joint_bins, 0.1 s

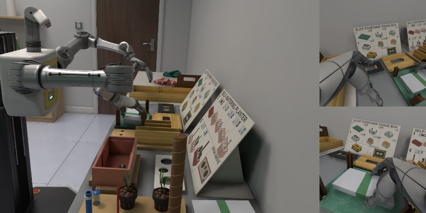R joints 89 36 -84 126 -145 80 -49, 513 66 51, 18 43 -88, 98 -11 15, 74, tips 11 4 133, 24 88 136, 7 100 136, -10 101 131. L joints 56 102 -60 108 -57 37 -165, 548 339 184, -4 -50 -87, -100 7 0, 104, tips 9 10 133, 25 -112 135, 7 -113 135, -11 -113 131. Torso joints 570. Base. Camera 536 -1301 539, 8 95 -30, 100 -7 5

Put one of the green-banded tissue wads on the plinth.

128 128 128 129 126 129 129 145 128 127 128 128 128 128 128 128 128 128 128 128 128 128 128 128 128 128 128 255 128 128 128 128 128 128 128 128 128 128 128 128 128 128 128 128
